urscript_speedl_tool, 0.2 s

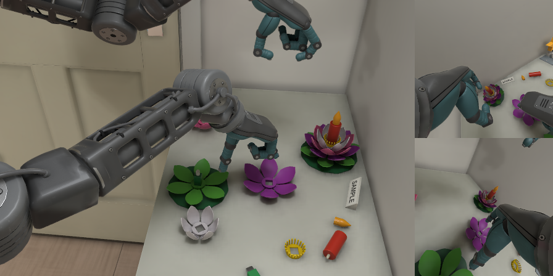R 83 573 620, -1 100 0, 94 1 34, 68, tips 15 -10 124, 15 103 125, 6 44 74, -10 40 66. L 143 402 707, -1 100 -6, -99 0 10, 25, tips 16 -19 107, 16 -75 107, 6 -43 74, -10 -40 66. Base. Camera 647, 0 64 77, 100 0 0

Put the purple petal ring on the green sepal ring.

speedl(in_tool([-0.025, 0.100, -0.001, -0.02, 0.00, 1.04]), a=5) # right
rq_move(75) # right
set_thumb([0.000, 0.000, 0.000]) # right
set_index([0.000, 0.000, 0.000]) # right
set_middle([0.000, 0.000, 0.000]) # right
set_ring([0.000, 0.000, 0.000]) # right
speedl(in_tool([0.000, 0.000, 0.000, 0.00, 0.00, 0.00]), a=5) # left
rq_move(189) # left
set_thumb([0.000, 0.000, 0.000]) # left
set_index([0.000, 0.000, 0.000]) # left
set_middle([0.000, 0.000, 0.000]) # left
set_ring([0.000, 0.000, 0.000]) # left
set_base([0.000, 0.000, 0.00])
